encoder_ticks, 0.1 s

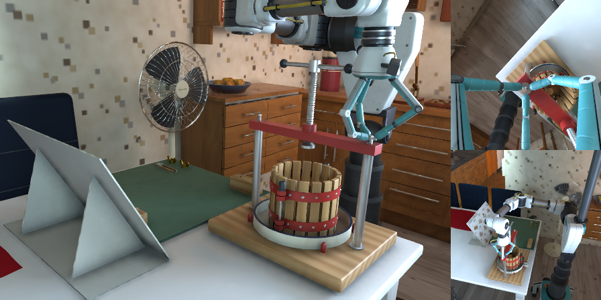R joints 97 5 -89 80 -83 91 -25, 466 160 1018, -3 4 -100, 18 -98 -4, 18, tips 0 -15 166, 14 8 167, -14 8 167. Torso joints 363. Base. Camera 1263 419 1234, -75 -60 -28, -63 78 2
3157,2103,1035,2960,1104,3080,1765,18,0,-15,166,14,8,167,-14,8,167,363,0,0,2048

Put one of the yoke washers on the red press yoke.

3151,2104,1031,2963,1099,3074,1766,4,0,-13,166,12,6,167,-11,7,167,363,0,0,2048
